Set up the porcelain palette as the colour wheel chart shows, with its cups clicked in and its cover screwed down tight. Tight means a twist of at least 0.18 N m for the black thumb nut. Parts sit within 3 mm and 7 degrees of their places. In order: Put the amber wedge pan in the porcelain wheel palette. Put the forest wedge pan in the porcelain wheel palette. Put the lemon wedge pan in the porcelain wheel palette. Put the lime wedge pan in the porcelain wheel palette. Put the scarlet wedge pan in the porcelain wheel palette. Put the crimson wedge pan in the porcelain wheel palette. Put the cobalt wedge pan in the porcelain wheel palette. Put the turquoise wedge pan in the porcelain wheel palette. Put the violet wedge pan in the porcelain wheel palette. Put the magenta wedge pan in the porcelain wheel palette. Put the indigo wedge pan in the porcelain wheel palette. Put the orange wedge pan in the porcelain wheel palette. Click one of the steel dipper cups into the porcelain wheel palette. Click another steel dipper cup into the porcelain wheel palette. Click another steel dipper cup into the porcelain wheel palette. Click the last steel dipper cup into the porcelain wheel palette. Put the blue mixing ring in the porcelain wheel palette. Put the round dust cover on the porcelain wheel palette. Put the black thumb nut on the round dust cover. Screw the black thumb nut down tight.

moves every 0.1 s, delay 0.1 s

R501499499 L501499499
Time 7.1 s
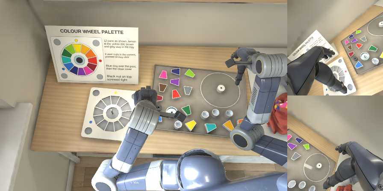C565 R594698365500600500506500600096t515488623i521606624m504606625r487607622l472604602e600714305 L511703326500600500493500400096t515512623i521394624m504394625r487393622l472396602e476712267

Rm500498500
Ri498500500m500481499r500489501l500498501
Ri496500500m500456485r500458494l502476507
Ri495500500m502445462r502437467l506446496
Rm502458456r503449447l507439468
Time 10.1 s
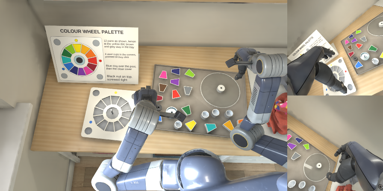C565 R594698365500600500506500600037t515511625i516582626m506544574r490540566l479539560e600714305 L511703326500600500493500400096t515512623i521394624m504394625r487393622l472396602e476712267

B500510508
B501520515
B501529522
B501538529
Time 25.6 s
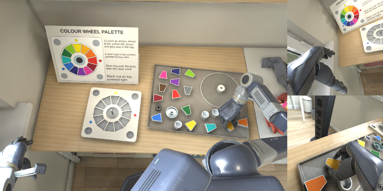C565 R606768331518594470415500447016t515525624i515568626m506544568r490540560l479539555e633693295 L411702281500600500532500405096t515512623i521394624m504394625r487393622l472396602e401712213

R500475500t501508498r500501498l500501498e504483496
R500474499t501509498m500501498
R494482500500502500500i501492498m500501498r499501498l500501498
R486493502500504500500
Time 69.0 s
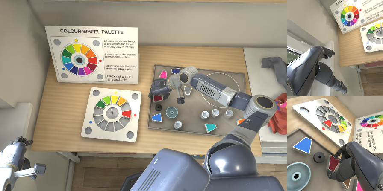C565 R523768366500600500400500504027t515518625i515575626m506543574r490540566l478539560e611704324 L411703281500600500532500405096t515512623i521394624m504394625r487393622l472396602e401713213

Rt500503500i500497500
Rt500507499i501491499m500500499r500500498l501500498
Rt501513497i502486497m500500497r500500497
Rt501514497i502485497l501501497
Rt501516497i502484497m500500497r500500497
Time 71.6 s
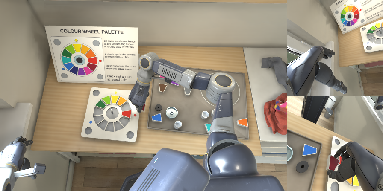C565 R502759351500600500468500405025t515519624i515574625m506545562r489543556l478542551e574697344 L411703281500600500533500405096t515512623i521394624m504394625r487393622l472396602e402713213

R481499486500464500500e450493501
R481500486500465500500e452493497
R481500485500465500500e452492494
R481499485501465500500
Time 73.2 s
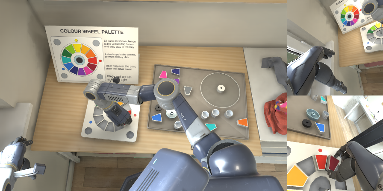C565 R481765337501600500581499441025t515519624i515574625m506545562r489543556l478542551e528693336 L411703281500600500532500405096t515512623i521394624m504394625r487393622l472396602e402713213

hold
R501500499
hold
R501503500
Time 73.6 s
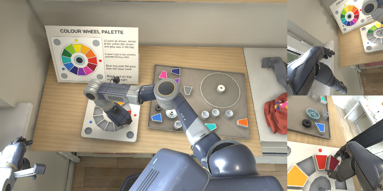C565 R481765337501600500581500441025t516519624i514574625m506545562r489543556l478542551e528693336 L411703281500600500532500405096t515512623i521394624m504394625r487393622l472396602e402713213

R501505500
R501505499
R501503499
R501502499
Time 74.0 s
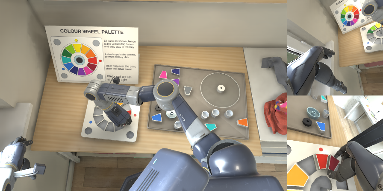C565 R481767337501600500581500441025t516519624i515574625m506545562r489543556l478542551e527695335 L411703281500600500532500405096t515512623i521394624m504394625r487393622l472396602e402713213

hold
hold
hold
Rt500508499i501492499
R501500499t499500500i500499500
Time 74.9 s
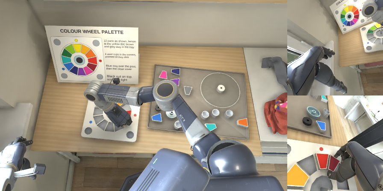C565 R481767337501600500581500441029t516517624i515576626m506545562r489543556l478542551e527695335 L411703281500600500532500405096t515512623i521394624m504394625r487393622l472396602e402713213

R503484500500501501500t500497500i500504500m500499506r501497503l500500503
R506483500499503501500t499502500i500498500m500499511r501498510l501497508
R514489501497508502500t500508499i501492499m500499508r500499508
R525496502496514504500t499504500i500497500m500500506e537501516
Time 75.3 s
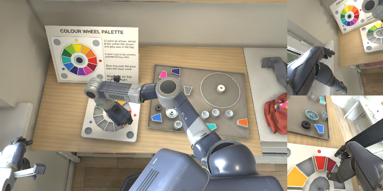C565 R482761337499600499579500439032t515514624i515579626m506544571r490540563l478540557e533693339 L411703281500600500532500405096t515512623i521394624m504394625r487393622l472396602e402713213

R539500504494521507500t500505500i501496500m500500502l500500501e561507519
R549500505492527509500t500499500i500502500e580512515
R557503504492531511500i500501500e593516505
R559506503493533512500t500498500e598520490
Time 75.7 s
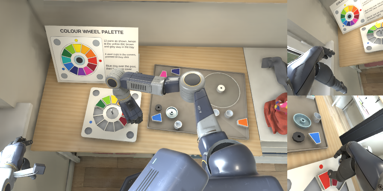C565 R499761339487599492554501416026t515519624i515575625m506543574r490540566l478539559e566697344 L411703281500600500532500405096t515512623i521394624m504394625r487393622l472396602e402713213

R551507503495529512500e584521479
R540507502497523510500e564518474
R527506501498515506500
R516504500499509503500
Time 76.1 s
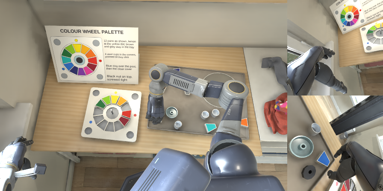C565 R519764340468595495516501401028t515517624i515576625m506543574r490540566l478539559e595705335 L411702281500600500533500405096t515512623i521394624m504394625r487393622l472396602e402713213

R507502500
R503500500500501500500
hold
hold
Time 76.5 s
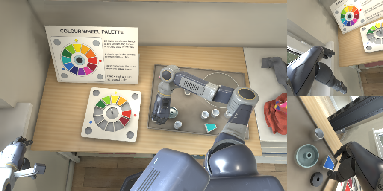C565 R521765340466594497511500401028t515517624i515576625m506543574r490540566l478539559e598705333 L411703281500600500532500405096t515512623i521394624m504394625r487393622l472396602e402713213

R501501500
R501504500
R501508500
R500509500t500504500i500496500
R500508500t500505500i500495500
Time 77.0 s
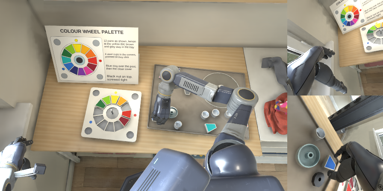C565 R521767340466594496511500401028t515517624i515576625m506543574r490540566l478539559e597707333 L411703281500600500532500405096t515512623i521394624m504394625r487393622l472396602e402713213

R501505500t500505500i500495500
R501502499t500504500i500495500
Rt500504500i500495500
Rt500504500
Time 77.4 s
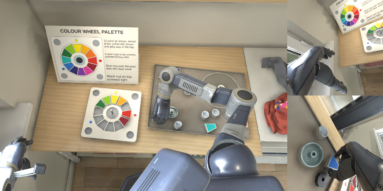C565 R521769341466594496511500401019t515523624i515570625m506543574r490540566l478539559e597708332 L411703281500600500532500405096t515512623i521394624m504394625r487393622l472396602e402713213

Rt500501500i500498500
Rt500505499i500494499m500500499r500500499
Rt500509498i501490498m500500497r500500497l501500497
hold
Rt501511498i502489497m500500497r500500497l501501497
Rm500500497r500500497l501501497
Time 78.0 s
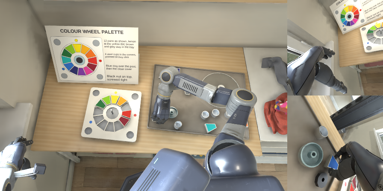C565 R521769341466594496511500401016t515524624i515568626m507544571r490540563l479539556e597708332 L411703281500600500532500405096t515512623i521394624m504394625r487393622l472396602e402713213

Rm500500497
Rt501512498i501489498m500500497r500500497l500500498
Rt501512497m500500497r500501497l500500498
R501498499i501488497m500500497l500500498
R501491499m500500497r500501498l500501498
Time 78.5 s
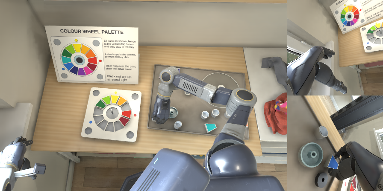C565 R521769341466594496511500401016t515525624i515568626m507544567r490540559l479540553e597708332 L411703281500600500532500405096t515512623i521394624m504394625r487393622l472396602e402713213

R500481500500501500500m500500497r500501498e503490503
R497469500500504500500t501513497m500501498e504486504
R494462499500508500500i502488497r500501499l500501499e505486503
R489467498500514500500i502487497m500501499r500502499e507490500
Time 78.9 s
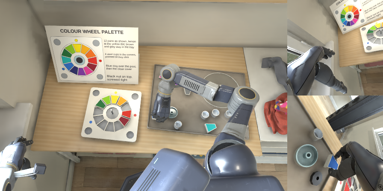C565 R521761341466594497509500400016t515524624i515568625m507544564r490541557l478541552e598704333 L411703281500600500532500405096t515512623i521394624m504394625r487393622l472396602e402713213

R483476498500520501500t501514497e506496498
R477487498500527501500e507502495
R473496497500532500500e507507493
R470500497500535500500e505507494
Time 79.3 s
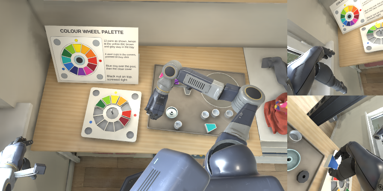C565 R512751341468594510473501404017t515525624i515568626m507545563r490543556l478542551e602702332 L411703281500600500532500405096t515512623i521394624m504394625r487393622l472396602e401713213

R468500497500536501500e503503497
R468500498500536501500e500498501
R469500498501536500500
R469500497501536500500e487500508
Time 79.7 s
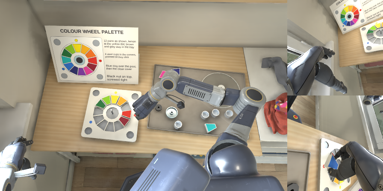C565 R500751340476594523433501426017t515525624i515568626m507545563r490543556l478542551e602702332 L411703281500600500532500405096t515512623i521394624m504394625r487393622l472396602e401713213

R468499496500535501500e478519505
R467499497500535501500e468531503
R467500499501536501500e459529504
R467499499502537501500e450523506
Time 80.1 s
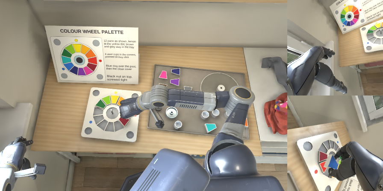C565 R487751340491595531405501470017t515525624i515568626m507545563r490543556l478542551e592708335 L411703281500600500533500405096t515512623i521394624m504394625r487393622l472396602e401713213

R467499500502537501500e442518506
R467499500501537500500e436512504
R467500500501537500500e432506500
R467500500501537500500e430501495
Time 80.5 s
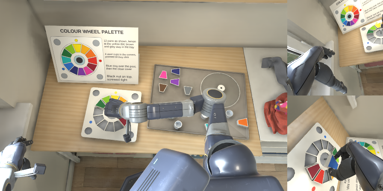C565 R473751340508594532403501524017t515525624i515568626m507545563r490543556l478542551e569716337 L411703281500600500533500405096t515512623i521394624m504394625r487393622l472396602e401713213

R468500500501537499500e431497490
R470500500501535499500e434493486
R472502500501533500500e440492481
R477511500501528500500e452495479
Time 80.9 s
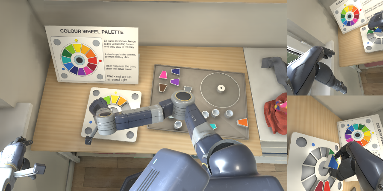C565 R459751340524594522429501571017t515525624i515568626m507545563r490543556l478542551e540714333 L411703281500600500533500405096t515512623i521394624m504394625r487393622l472396602e402713213

R482522500501522500500e465499479
R489527500501514500500
R495527500501508500500
R499520499
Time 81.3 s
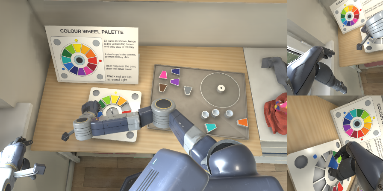C565 R450760340531594513458501591017t515525624i515568626m507545563r490543556l478542551e523715324 L411703281500600500533500405096t515512623i521394624m504394625r487393622l472396602e401713213

R500512499
R500505499
hold
hold
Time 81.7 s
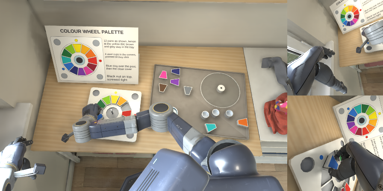C565 R450765340531594513460500592017t515525624i515568626m507545563r490543556l478542551e523716322 L411703281500600500532500405096t515512623i521394624m504394625r487393622l472396602e402713213

R502499500
R502500500500499500500
R502502499
R502504499
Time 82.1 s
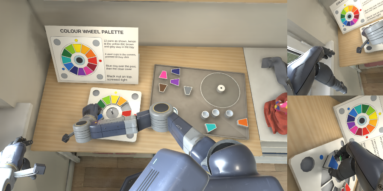C565 R450766340531594514459501591017t515525624i515568626m507545563r490543556l478542551e523716323 L411703281500600500532500405096t515512623i521394624m504394625r487393622l472396602e402713213

R501505499
R501504499
hold
hold
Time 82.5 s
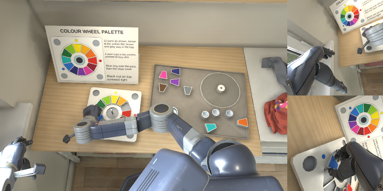C565 R450768339531594514459501591017t515525624i515568626m507545563r490543556l478542551e523717322 L411703281500600500532500405096t515512623i521394624m504394625r487393622l472396602e402713213

R501499500
hold
Rt501510498i501490498
R501500500t500503499i500496499
Rt500499500i500501500
Rt500498500i500502500
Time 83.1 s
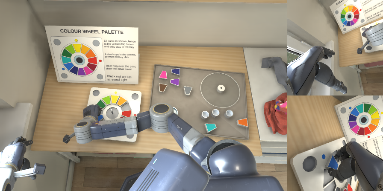C565 R450768340531594514459500591019t515523624i515569626m507545563r490543556l478542551e523717322 L411703281500600500532500405096t515512623i521394624m504394625r487393622l472396602e402713213

R502498499t500497500i500503500
R502490499t500496500i500504500
R502480500500499501500t500495500i500506500m500499505r500498504l500499504
R507469499499498501500t500497500i500504500m500499506r500499504l500499503
R516464498499496502500t500498500i500503500m500500507r500498507l501498506e515492516
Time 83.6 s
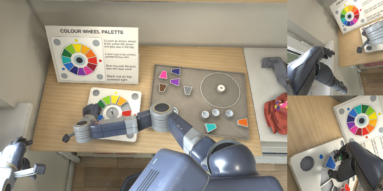C565 R451762340530594514458500591026t515519624i515575626m507544565r490542558l478541553e525716324 L411703281500600500532500405096t515512623i521394624m504394625r487393622l472396602e402713213

R529472498498492504500t500493500i500507500m500500506l500500503e532500520
R541485497497489504500m500500505r499500504l500500503e548511519
R554495496496486506500r500500502l500500502e566520514
R561499495495483507500r500500502e581523506
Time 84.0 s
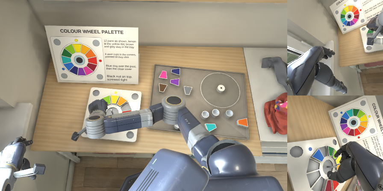C565 R464752339523596514446500584035t515513624i515581626m507544573r490541564l478540557e545719332 L411703281500600500532500405096t515512623i521394624m504394625r487393622l472396602e401713214

R562500495494482506500e583526491
R559500495494483505500m500500501r500499501l501500501
R555500495494484505500
R554499496493485505500r500500501
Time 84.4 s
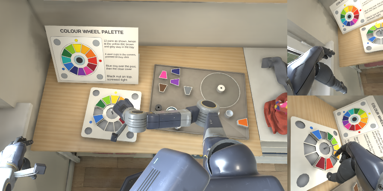C565 R489752337510599511426500568037t515511624i515582626m507544574r490540565l479540559e581729325 L411703281500600500532500405096t515512623i521394624m504394625r487393622l472396602e402713213

R554500496493485504500l500499501e570501462
R554500497493485504500e567491459
R555500497493485504500e565479459
R559500497492483504500
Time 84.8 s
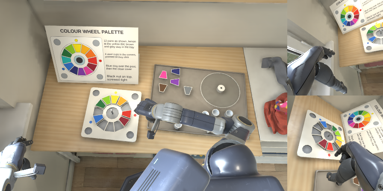C565 R512752335501600503413500549037t515511624i515582626m507544574r490540566l479539560e610726307 L411703281500600500532500405096t515512623i521394624m504394625r487393622l472396602e402713213

R564501496490482503500
R566500497490482503500
R566500498490481502500
R566500497490481502500
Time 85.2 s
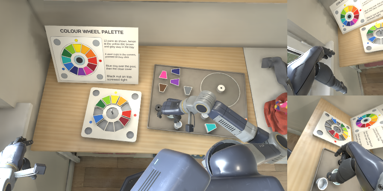C565 R539752333497599490403500524037t515511624i515582626m507544574r490540566l479539560e627715287 L411703281500600500532500405096t515512623i521394624m504394625r487393622l472396602e401713214

R565500497489481501500
R564500497489481500500
R562500497490481499500
R555507497491484499500
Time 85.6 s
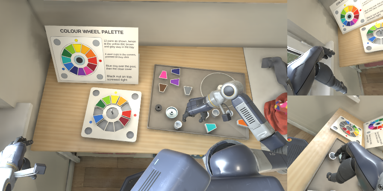C565 R563752331500597477400500500037t515511624i515582626m507544574r490540566l479539560e630711283 L411703281500600500532500405096t515512623i521394624m504394625r487393622l472396602e401713214

R544516498492487498500e503490509
R531522499494491498500
R519524499497494498500
R509520499
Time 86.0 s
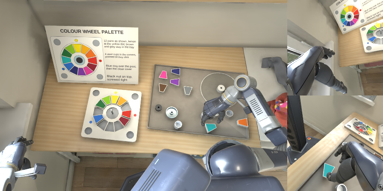C565 R582758330505594467402499481037t515511624i515582626m507544574r490540566l479539560e632708285 L411703281500600500532500405096t515512623i521394624m504394625r487393622l472396602e401713214

R503513499
R501506500
hold
hold
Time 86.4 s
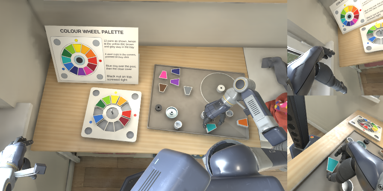C565 R585765330507594467402500478037t515511624i515582626m507544574r490540566l479539560e631710285 L411702281500600500532500405096t515512623i521394624m504394625r487393622l472396602e401713214

R500502499
R500504499
R500507499
R500509498t500504500i500496500
